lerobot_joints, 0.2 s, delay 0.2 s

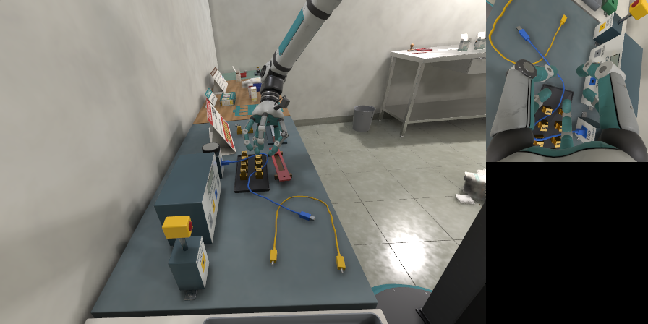R joints 55 72 66 39 71 -39, 506 -380 165, 30 61 -73, 80 -58 -15, 60, tips 0 -38 146, 36 -12 147, 22 31 146, -22 30 146, -36 -12 146. Torso joints 883. Camera 612 240 503, -5 -85 -52, -99 12 -10
{"j1.pos": 55.2, "j2.pos": 71.6, "j3.pos": 66.3, "j4.pos": 39.2, "j5.pos": 71.2, "j6.pos": -38.9, "grip.pos": 38, "thumb_x.pos": 0.0, "thumb_y.pos": -38.2, "thumb_z.pos": 146.2, "index_x.pos": 36.4, "index_y.pos": -11.8, "index_z.pos": 146.8, "middle_x.pos": 22.3, "middle_y.pos": 30.6, "middle_z.pos": 146.5, "ring_x.pos": -22.1, "ring_y.pos": 30.1, "ring_z.pos": 146.2, "little_x.pos": -36.0, "little_y.pos": -11.7, "little_z.pos": 146.5, "t1.pos": 882.5}

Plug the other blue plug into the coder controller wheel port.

{"j1.pos": 48.0, "j2.pos": 71.6, "j3.pos": 65.7, "j4.pos": 22.4, "j5.pos": 75.1, "j6.pos": -51.1, "grip.pos": 38, "thumb_x.pos": 0.0, "thumb_y.pos": -38.2, "thumb_z.pos": 146.1, "index_x.pos": 36.6, "index_y.pos": -11.7, "index_z.pos": 146.7, "middle_x.pos": 22.5, "middle_y.pos": 30.6, "middle_z.pos": 146.4, "ring_x.pos": -22.4, "ring_y.pos": 30.3, "ring_z.pos": 146.3, "little_x.pos": -36.2, "little_y.pos": -11.7, "little_z.pos": 146.0, "t1.pos": 882.6}
